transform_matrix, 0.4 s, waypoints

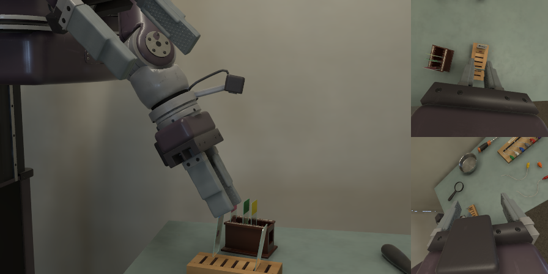R 324 -364 307, 72 -13 -69, -39 -89 -24, 94. L 373 -218 109, 49 -7 -87, -16 -99 -2, 25. Camera 470 -860 292, -19 97 -15, 98 19 0
right matrix: 0.576 -0.394 0.716 0.324 -0.443 -0.887 -0.132 -0.364 0.687 -0.242 -0.685 0.307; gripper: 0.094
left matrix: 0.855 -0.157 0.495 0.373 -0.143 -0.987 -0.065 -0.218 0.499 -0.015 -0.866 0.109; gripper: 0.025

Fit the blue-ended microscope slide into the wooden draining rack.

right matrix: 0.575 -0.395 0.717 0.324 -0.443 -0.886 -0.133 -0.364 0.688 -0.241 -0.685 0.307
left matrix: 0.859 -0.157 0.487 0.372 -0.143 -0.988 -0.066 -0.219 0.491 -0.013 -0.871 0.104; gripper: 0.021
